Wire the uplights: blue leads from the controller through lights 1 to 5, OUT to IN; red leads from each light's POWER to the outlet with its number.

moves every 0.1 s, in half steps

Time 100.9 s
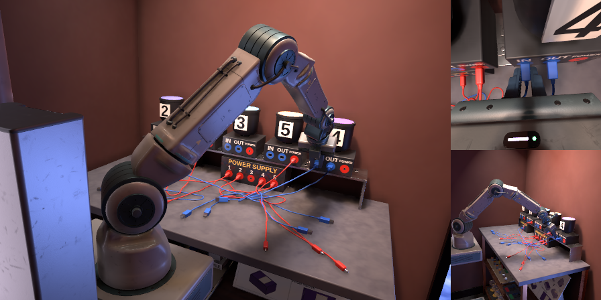C518 R588589508524583550590500457015e525501418

R498500501506500498500
R497500499
R499500496
hold
hold
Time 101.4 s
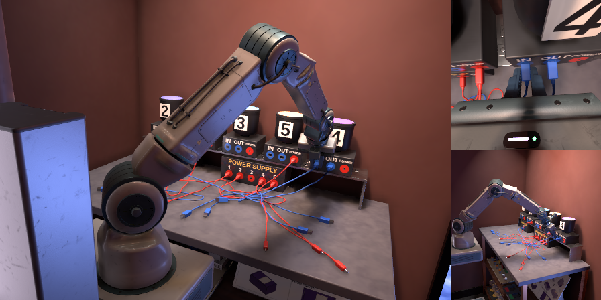C518 R588590508525582552591500457015e526501416

R497500499500500500515
hold
hold
hold
R497490492
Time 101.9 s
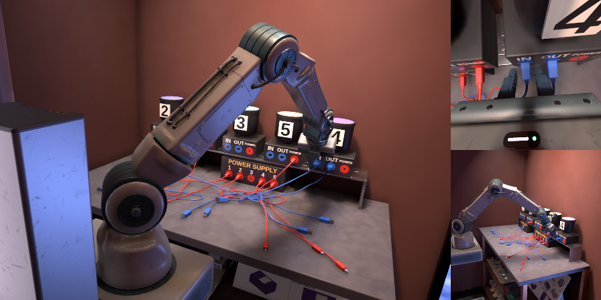C518 R588589507525582552590500457030e525500416

R491470480500502500500
R488458460500512500500
R486458439500528500500
R489472428500542500500
R493492422498550501500
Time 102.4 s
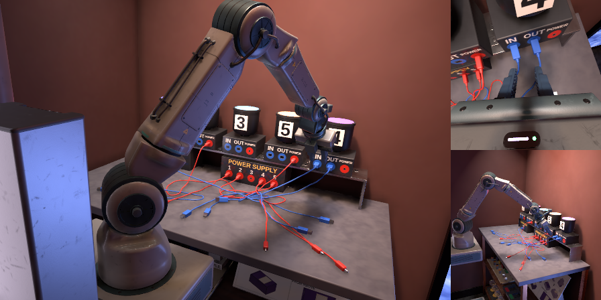C518 R585581493537582545578500437030e512490412

R498510424498552501500
R503520431500554500500
R502524435500556500500
R503524439498556501500
R502524442497554499500
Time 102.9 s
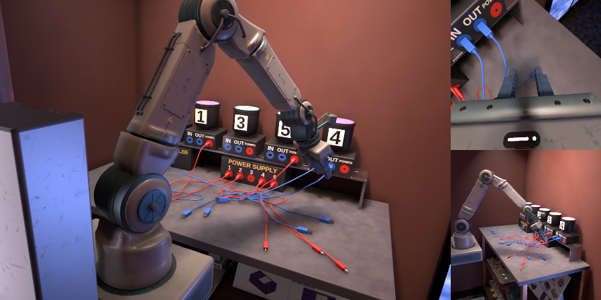C518 R585586474553582521536501407030e495485424

R502524442497556499500
R500522442497556499500
R501522444499556498500
R500524442499556498500
R499524443498556501500e484532557
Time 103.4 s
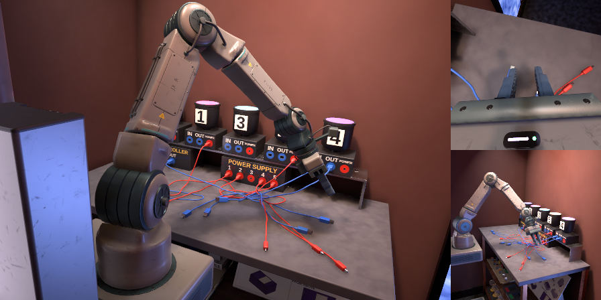C518 R585593459557582491484501401030e484491442

R497524444498556501500e492534550
R498524441500556500500
R495524440499556498500
R495526440497554499500
R494528436498554501500
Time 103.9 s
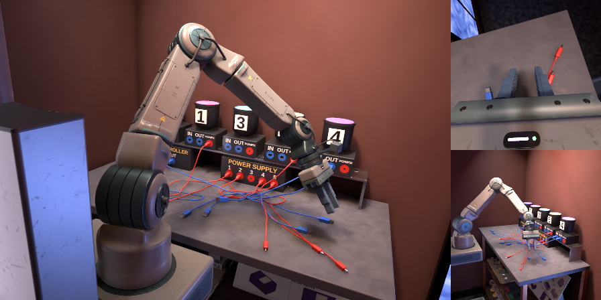C518 R583599443545581463437500423030e485501455

R494528432500554500500
R493530428500552500500
R492534424500548500500
R493534428500538500500
R495528438500524500500
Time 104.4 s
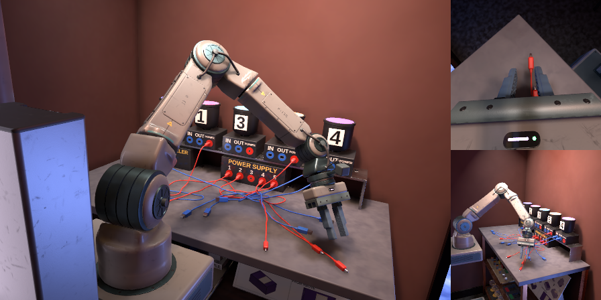C518 R582608423525582448410500456030e493510460

R495518457500512500500
R498508482
hold
hold
hold
hold
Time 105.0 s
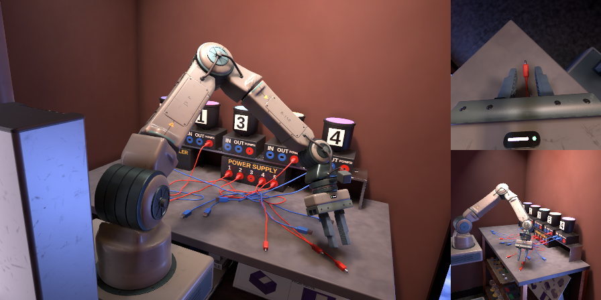C518 R581610420524582447409500459030e496511460

R504526494
R509552488500502500500
R509560490
R506550494
R501532496
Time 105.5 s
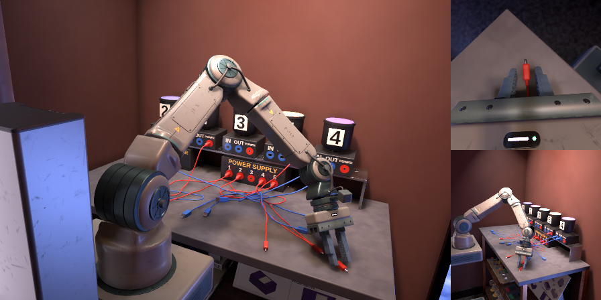C518 R583622418523582447408500460030e502519463

R501514497
hold
R500504500501500502471
hold
hold
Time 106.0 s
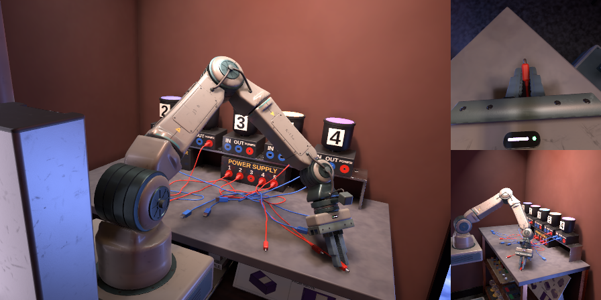C518 R583623418523582447408500460012e503519463

R497504497500500500500
hold
hold
R494478506
R489452517498496501500
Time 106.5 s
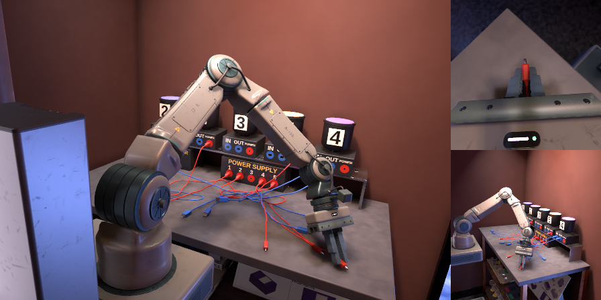C518 R583619419523582448409500459012e502518462

R483428534500484500500
R476420551500474500500
R469422567500466500500
R462430578498458501500
R460440578498452501500
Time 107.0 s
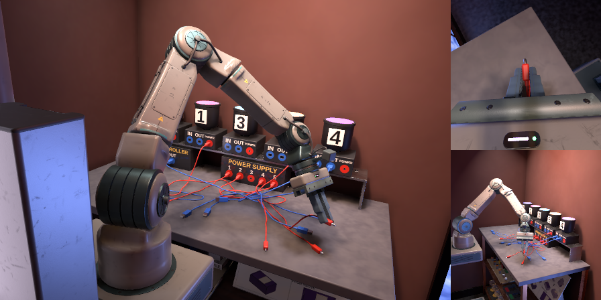C518 R574599435538582457426500433012e482503457

R460448578500450500500
R462454578500448500500
R462454578500448500500
R462458578500446500500
R463462575500446500500e473456437
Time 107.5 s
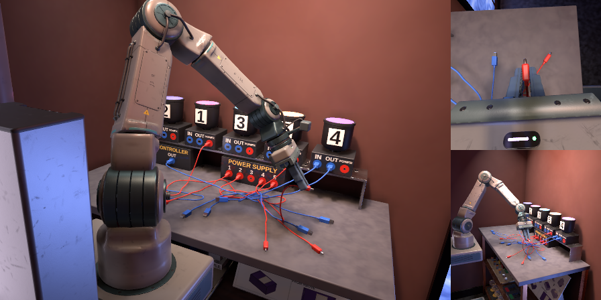C518 R564587457555582481467500406012e465490444

R461470576500446500500e485462440
R460478578501446502500e490472448
R457490581500444500500e496480459
R457500580500444500500e504484469
R455512580501446502500e511490479
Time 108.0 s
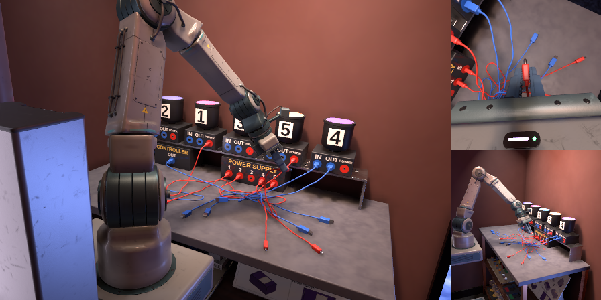C518 R553584478557582510519499402012e463483432

R455522580501446502500
R454528578500446500500
R452532579501446502500
R450536580501446502500
R451538582503448501500
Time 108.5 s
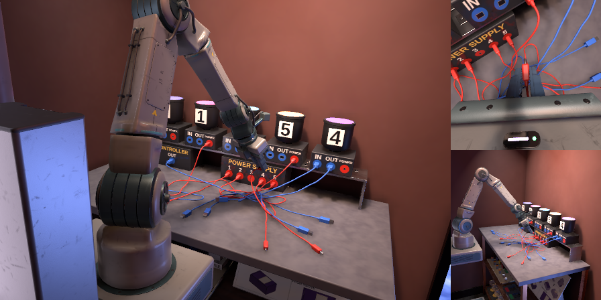C518 R540592500544582537564499424012e470483431

R449548582503450501500
R451558582501452502500
R462572571501458502500
R474584558501466502500
R488582538500476500500
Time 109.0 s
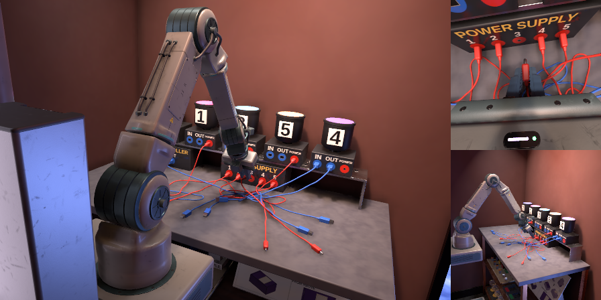C518 R530610520527582551589500454012e486491442

R499568520500486500500
R502538506
hold
hold
R500500500
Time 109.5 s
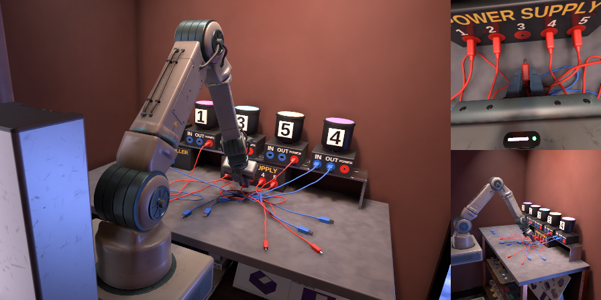C518 R530617521525582552590500457012e489497448

R501500504
R506498517
R511496530
R514498533
R515498531
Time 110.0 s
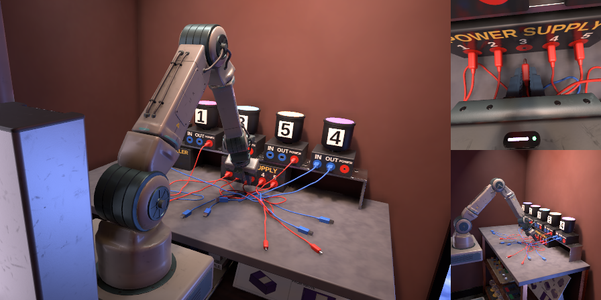C518 R533617527525582552590500457012e492499450

R512498528
R513500523
R509500518
R507500512
hold
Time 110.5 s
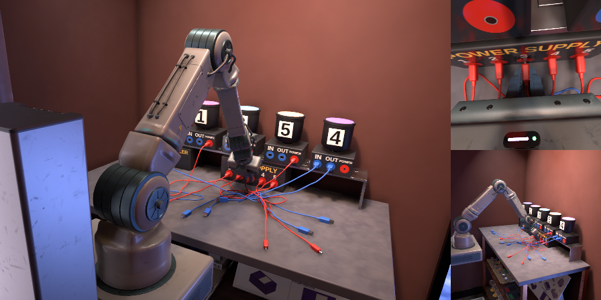C518 R535616532525582551590499457012e495501451

hold
R503502508
hold
hold
hold
R507502512504500499500
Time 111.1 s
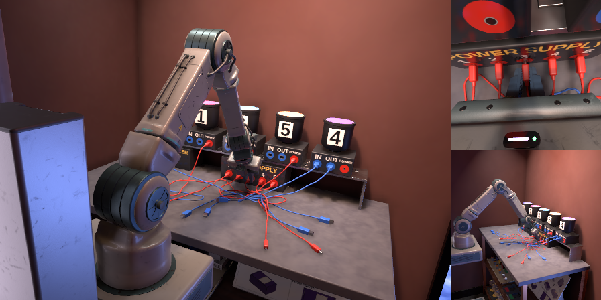C518 R535616532525582551590499457012e495501451

R509502518
R509502520506500498500
R511502524
R511502524502500499500
R508500516497500503500
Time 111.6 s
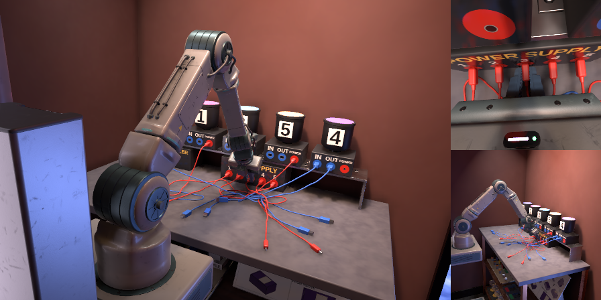C518 R535616533525582552590499457012e496502452

R508500516499500503500
hold
hold
R503502509504500499500
R501502504506500498500
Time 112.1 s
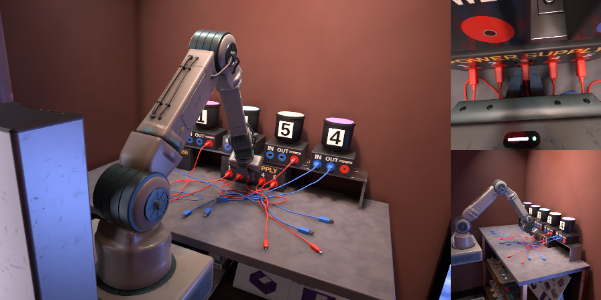C518 R535616533524583551590500457012e497502451

R500502500
R499502496
hold
hold
R499500496498500501518
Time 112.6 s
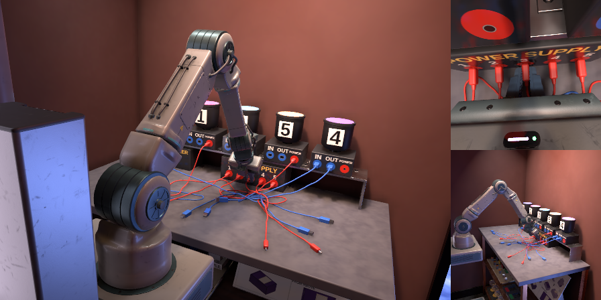C518 R535616533525582552590500457012e496502451

hold
R499500498500500500500
hold
R499498498
R495478485500502500500
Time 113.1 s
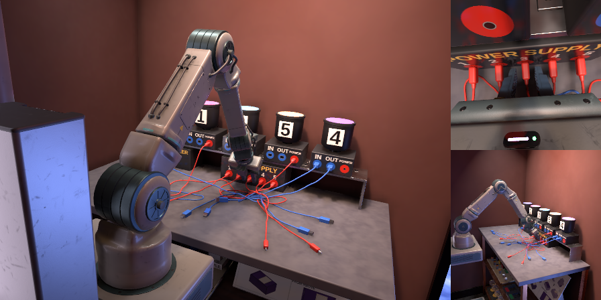C518 R535616532525582552590500457030e496502451

R489456470500504500500
R492440450500512500500
R501432432499524498500
R510432417499536498500
R519438410498542501500
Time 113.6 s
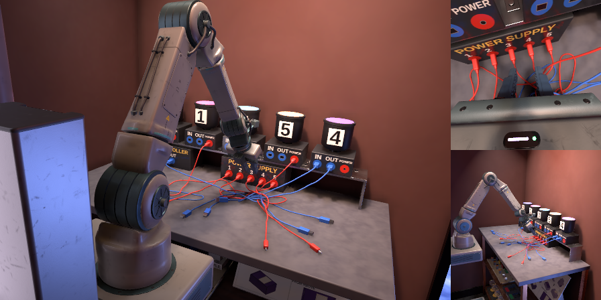C518 R535599515535581546579500439030e482489439

R529446409498548501500
R536452411500552500500
R533456414499552498500e440482475
R534458413499554498500e451488477
R541464413499554498500e458494485
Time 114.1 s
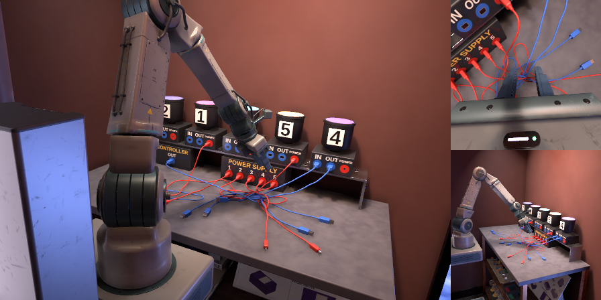C518 R543587490552582525542501409030e466482430

R545470418497554499500e471500498
R558488426498556501500e487510524
R571508438500554500500e505524554
R579532461499552498500e521544582
R580548480499552498500
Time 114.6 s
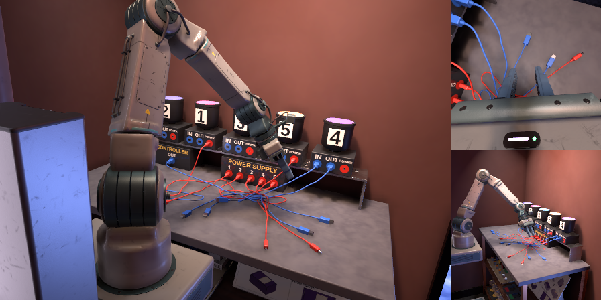C518 R561589474557582496493500400030e465487439

R582560492497550499500
R582564496500546500500
R581568500500540500500
R577564502500532500500
R565554502500520500500
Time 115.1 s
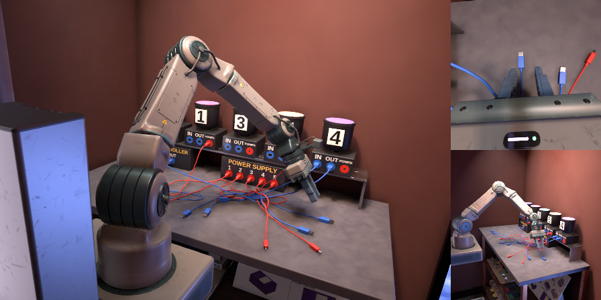C518 R582606474551582474456499410030e482508462

R549540501502510499500
R526520501502504499500
hold
hold
hold
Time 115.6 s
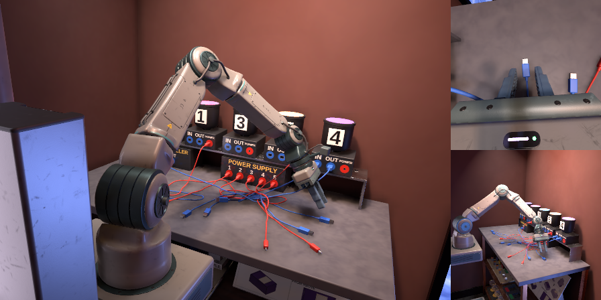C518 R587610474551582473453500411030e488514465

hold
R500500500
R504514499
R511538496500498500500
R515554495
R511556496500498500500
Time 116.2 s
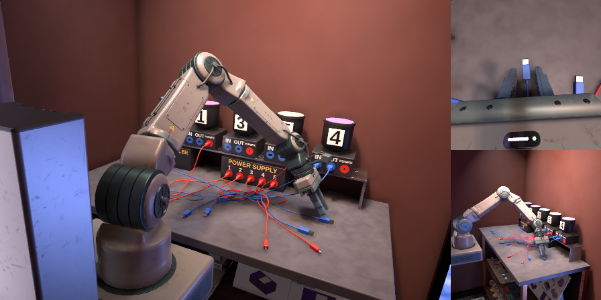C518 R589617473551582474454500411030e491518467

R505542496
R502522499
R500508500
hold
hold
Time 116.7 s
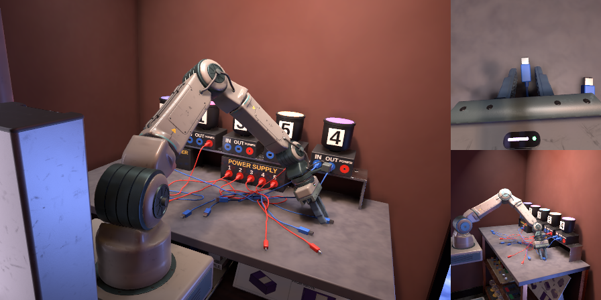C518 R590622473551582474455500411030e492522469

R500506500498500501470
hold
hold
hold
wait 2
R492482501
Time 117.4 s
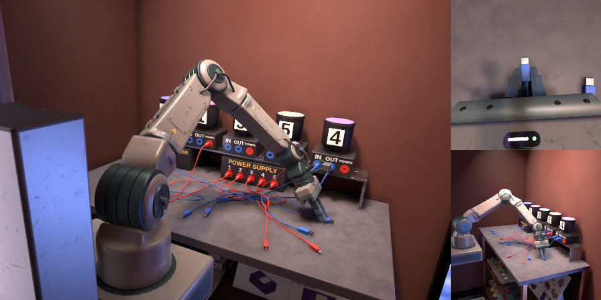C518 R590622473552582474455500411015e492522469

R482458504500496500500
R466436506500482500500
R450430503500468500500
R438438499500458500500
R428454496498450501500
